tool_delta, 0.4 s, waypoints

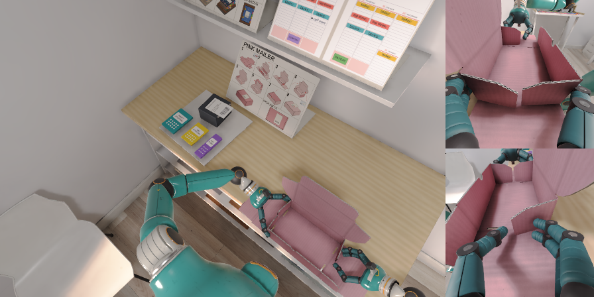R 315 1157 256, -65 46 61, 69 1 73, 41, tips 0 -29 145, 12 31 147, -12 28 147. L 120 1148 414, 69 37 -62, -67 0 -74, 126, tips 0 86 138, 12 -84 140, -12 -83 140. Base. Camera 1190, -8 84 54, 100 9 0

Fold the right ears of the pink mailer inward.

R530499558474487516499t500500500i500497499m500500500 L498500501500499499500t500488506i500507504m500508504 B500500500
